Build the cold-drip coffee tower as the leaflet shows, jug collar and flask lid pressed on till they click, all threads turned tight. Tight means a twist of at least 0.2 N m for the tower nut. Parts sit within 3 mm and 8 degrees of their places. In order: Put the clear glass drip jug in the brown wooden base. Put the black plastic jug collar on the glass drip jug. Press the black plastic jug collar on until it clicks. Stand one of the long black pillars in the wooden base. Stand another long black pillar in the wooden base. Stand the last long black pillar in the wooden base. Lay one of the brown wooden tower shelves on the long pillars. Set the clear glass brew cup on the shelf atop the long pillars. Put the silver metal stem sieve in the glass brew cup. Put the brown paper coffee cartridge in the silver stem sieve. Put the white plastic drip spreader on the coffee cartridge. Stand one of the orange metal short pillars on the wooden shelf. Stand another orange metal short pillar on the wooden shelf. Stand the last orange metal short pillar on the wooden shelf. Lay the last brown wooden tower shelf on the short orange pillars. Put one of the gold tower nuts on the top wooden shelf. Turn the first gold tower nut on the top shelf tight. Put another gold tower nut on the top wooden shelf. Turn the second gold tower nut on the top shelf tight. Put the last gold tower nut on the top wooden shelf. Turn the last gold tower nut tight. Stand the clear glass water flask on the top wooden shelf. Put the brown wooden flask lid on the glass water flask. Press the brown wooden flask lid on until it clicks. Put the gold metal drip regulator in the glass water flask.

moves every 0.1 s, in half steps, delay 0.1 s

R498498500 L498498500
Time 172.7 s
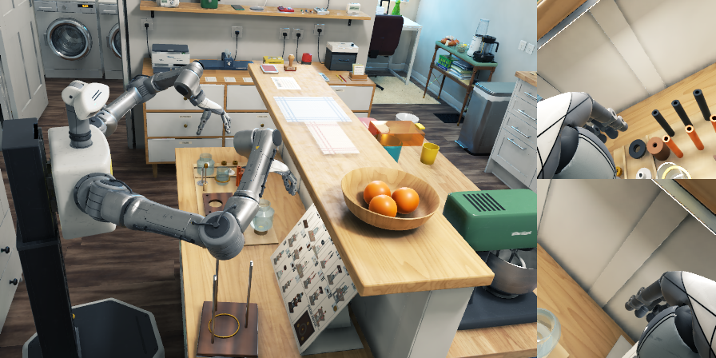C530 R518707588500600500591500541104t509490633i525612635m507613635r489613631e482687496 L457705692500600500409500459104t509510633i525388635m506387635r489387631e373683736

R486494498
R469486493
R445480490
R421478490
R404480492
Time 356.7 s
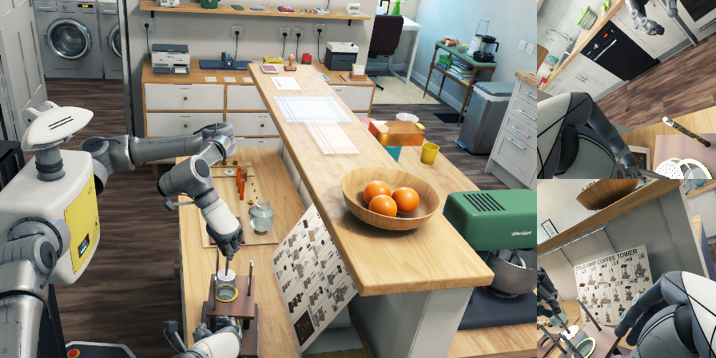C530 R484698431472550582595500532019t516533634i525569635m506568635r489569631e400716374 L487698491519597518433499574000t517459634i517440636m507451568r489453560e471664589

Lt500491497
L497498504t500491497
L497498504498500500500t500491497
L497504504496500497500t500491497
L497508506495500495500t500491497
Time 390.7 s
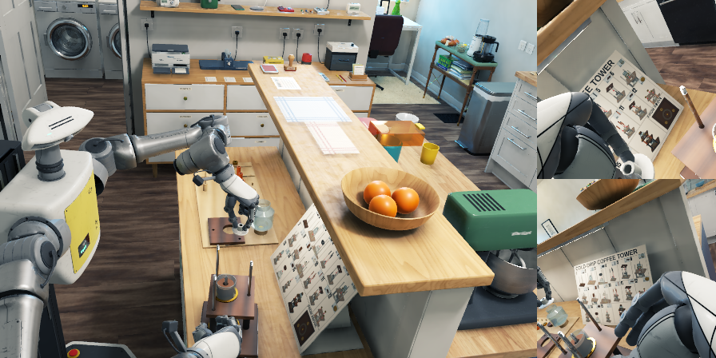C530 R484698431472550582595500532019t516533634i525569635m506568635r489569631e400716374 L494698521500600500404500527004t516465634i517437635m507452568r489453560e464670618

L480508394498504500500t500490497i502511496
L477516397498504500500t500490497
L475528413498504498500t500490497
L475538436498504498500t500490497e509514439
L483540465t500490497
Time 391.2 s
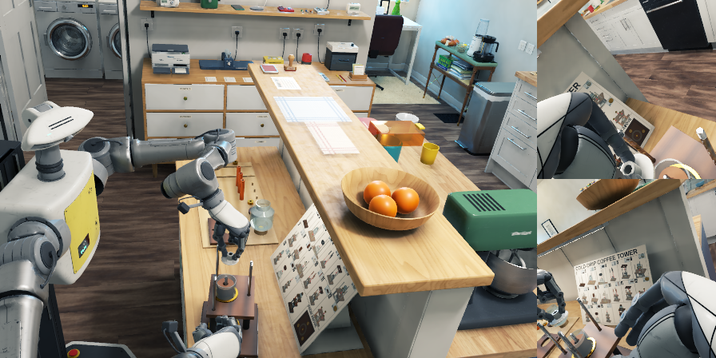C530 R484698431472550582595500532019t516533634i525569635m506568635r489569631e400716374 L489703495500600501405500530004t516465634i517437635m507452568r489453560e472670592

L490536488t500490497
L496522501t500490498i501510497
L497506504t500489498
Lt501489497
Lt501489497
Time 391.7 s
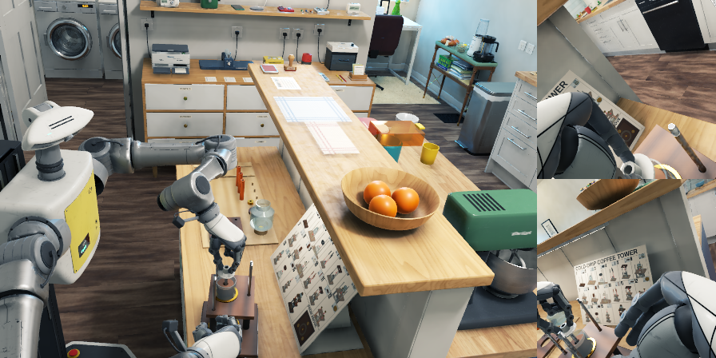C530 R484698431472550582595500532019t516533634i525569635m506568635r489569631e400716374 L488709491500600500405500531004t516465634i517437635m507452568r489453560e472674588

Lt501490497
Lt501490497i502511496
L499498506t501490497
Lt501490497
Lt501490497
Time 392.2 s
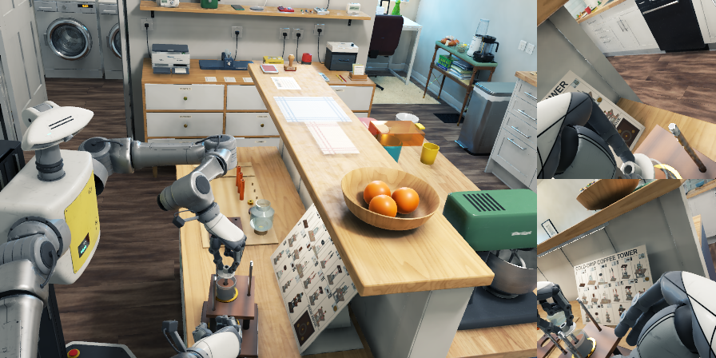C530 R484698431472550582595500532019t516533634i525569635m506568635r489569631e400716374 L488709492500600500405500531004t516465634i517437635m507452568r489453560e472674588

L497498504t501490497
Lt501489497
Lt501489497
L498502502502500500500t501489497
L500506500t501489497
L500510500t501489497
L500512502t501489497
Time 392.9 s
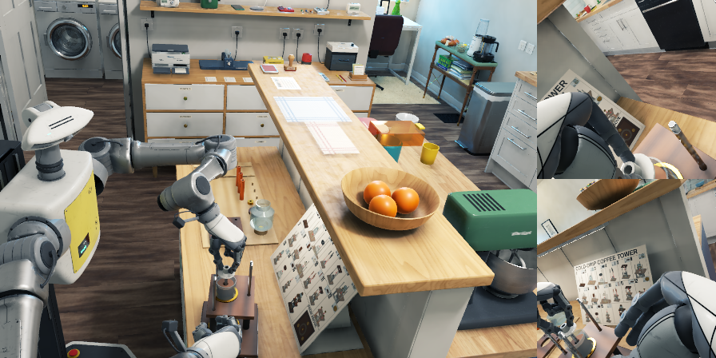C530 R484698431472550582595500532019t516533634i525569635m506568635r489569631e400716374 L488710492500600501405500531004t516465634i517437635m507452568r489453560e472674588

L497514504
L498514502
L498510502
L498504502
hold
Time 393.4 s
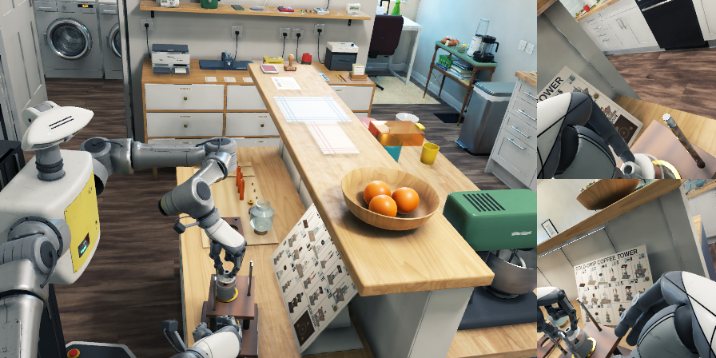C530 R484698431472550582595500532019t516533634i525569635m506568635r489569631e400716374 L488713492500600501405500531004t516465634i517437635m507452568r489453560e473677588

hold
L498502502
L498506500500500502500
L498508500
L498508502
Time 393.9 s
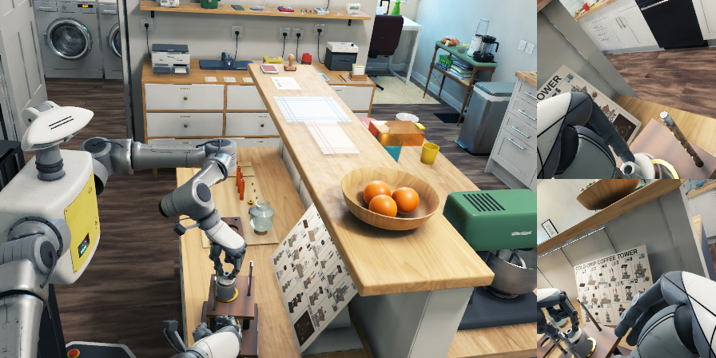C530 R484698431472550582595500532019t516533634i525569635m506568635r489569631e400716374 L488715491499600501405499531004t516465634i517437635m507452568r489453560e473677588

L498510502
L498514502
L498514502
L498512502
L498506502
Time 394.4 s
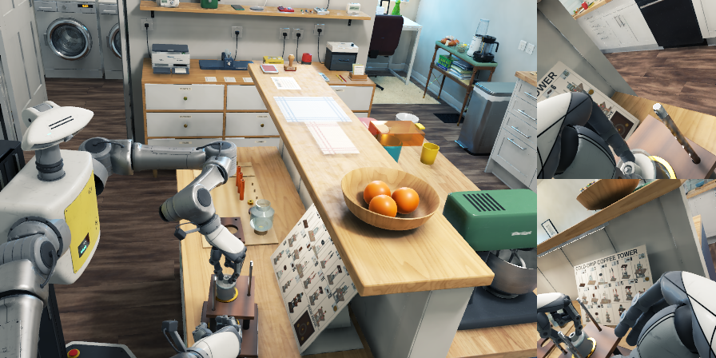C530 R484698431472550582595500532019t516533634i525569635m506568635r489569631e400716374 L488718491499600501405499531004t516465634i517437635m507452568r489453560e473680588

hold
hold
Lt501492498i501507498
L497496504t500497499i500502499
Lt500501500i500499500
hold
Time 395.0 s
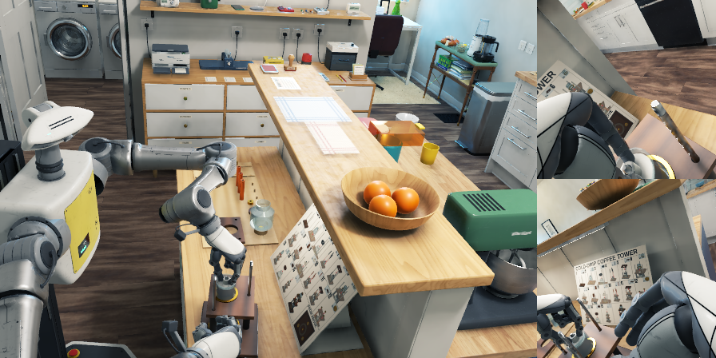C530 R484698431472550582595500532019t516533634i525569635m506568635r489569631e400716374 L488719491499600501405499531005t516465634i517436635m507452568r489453560e473680588

L498496502t500501500
Lt500501500i500499500
L498496502t500503500i500497500
L498492502t499504500i499496500
L498476502t499503500i499496500m500500502r500501502
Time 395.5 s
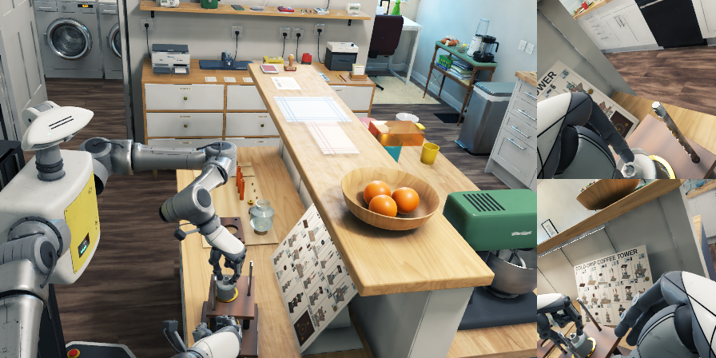C530 R484698431472550582595500532019t516533634i525569635m506568635r489569631e400716374 L488718491499600501405499531009t515468634i517434635m507452568r489453560e473680588

L498458502t500501500r500502505
L498454502t500499500i500498500m500501507r500501507
L498458502i500499500m500501505r500501506
L497476504m500501508r500501506
hold
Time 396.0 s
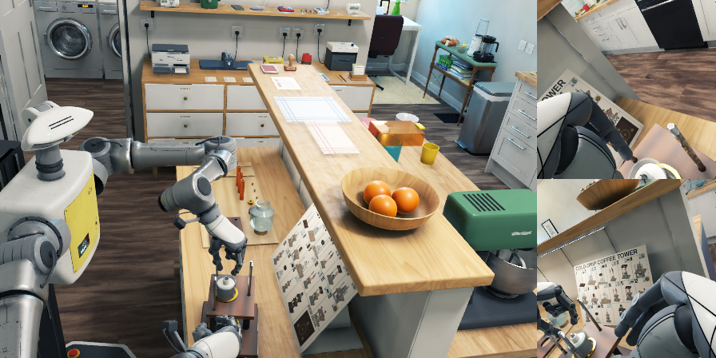C530 R484698431472550582595500532019t516533634i525569635m506568635r489569631e400716374 L488709491499600501405499531012t515470634i517429635m507453574r489455567e472675587

Lm499500505r500501503
L498498502
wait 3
L498498502
hold
hold
L499478504t500503500i500497500
L504460513498500500500t499506500i500494500
